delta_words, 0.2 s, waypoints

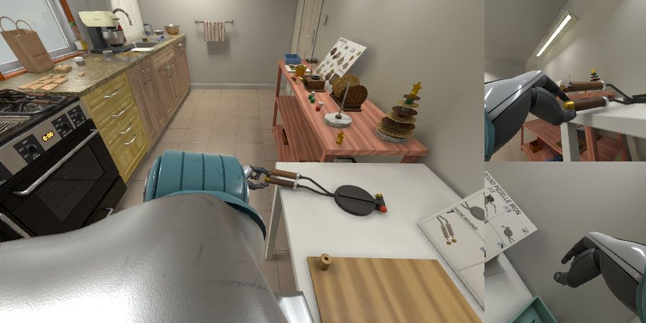R 578 253 -225, 46 87 20, 80 -50 34, 12, tips 15 28 124, 15 67 126, 6 44 74. L 91 519 543, 90 39 18, -20 76 -62, 9, tips 15 -30 124, 16 -62 125, 7 -45 62. Base. Head 80 39. Camera 543, 0 62 78, 100 0 0

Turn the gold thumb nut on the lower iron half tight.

R right 0 open 1t500500501i501500500m500500500 L right 1 down 1 tipaway 20 tipright 6 close 9t501488496i501509497m500500500 B500500500 E500500
